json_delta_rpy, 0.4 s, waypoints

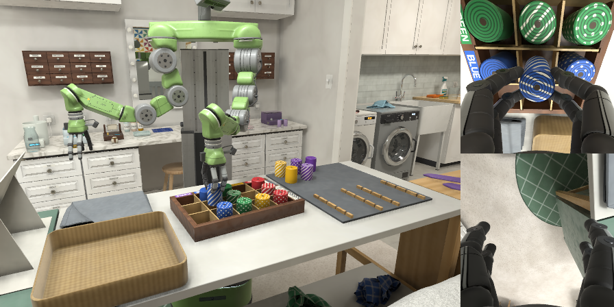R 179 -558 177, 0 0 -100, 100 1 0, 126, tips 18 -74 147, 18 74 147, -18 74 147, -18 -74 147. L 525 13 119, 0 0 -100, 94 35 0, 35, tips 19 25 146, 18 -26 146, -18 -25 146, -18 24 146. Base. Camera 1562 -40 535, -96 10 -27, 11 99 -1

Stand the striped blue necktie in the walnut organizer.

{"right": {"position": {"x": 0.0, "y": 0.1, "z": 0.2}, "thumb": {"thumb_x": 0.0, "thumb_y": 0.1, "thumb_z": 0.0}, "index": {"index_x": 0.0, "index_y": -0.1, "index_z": 0.0}, "middle": {"middle_x": 0.0, "middle_y": -0.1, "middle_z": 0.0}, "ring": {"ring_x": 0.0, "ring_y": 0.1, "ring_z": 0.0}}, "left": {"position": {"x": -0.1, "y": 0.8, "z": -43.6}, "rotation": {"roll": -0.4, "pitch": -0.3, "yaw": 0.5}, "grip": 0.16, "thumb": {"thumb_x": 0.0, "thumb_y": -8.7, "thumb_z": -2.6}, "index": {"index_x": 0.0, "index_y": 12.8, "index_z": -3.7}, "middle": {"middle_x": 0.0, "middle_y": 12.1, "middle_z": -3.1}, "ring": {"ring_x": 0.0, "ring_y": -12.5, "ring_z": -3.7}}, "base": {"forward": 0.1, "left": 0.0, "turn_left": 0.0}}
